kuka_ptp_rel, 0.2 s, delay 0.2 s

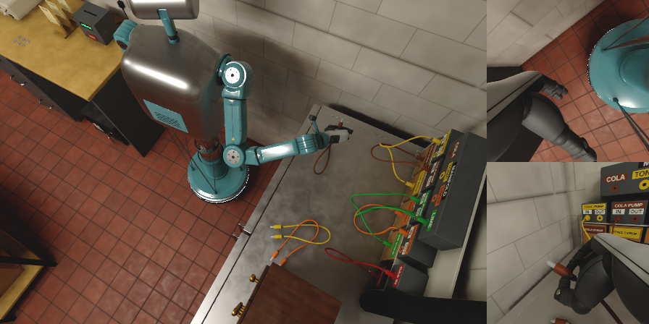R joints -45 12 91 116 80 -57 32, 93 -655 1229, 77 6 -63, 17 -98 10, 4, tips 18 33 106, 18 59 108, 6 45 62. L joints 5 7 -33 26 17 -40 26, 93 230 657, -75 -4 -66, -65 -16 75, 96, tips 15 12 123, 21 -106 124, 4 -106 125. Torso joints 524. Base. Camera -583 -600 2282, 33 21 -92, 43 -90 -5

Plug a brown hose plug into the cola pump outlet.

R: PTP_REL {A1 2.83, A2 -0.76, A3 -0.26, A4 4.92, A5 -11.57, A6 -1.45, A7 10.82}
R: GRIP(0.0)
R: SET_thumb({thumb_x -1.0, thumb_y -1.0, thumb_z 1.0})
R: SET_index({index_x -1.0, index_y 1.0, index_z 1.0})
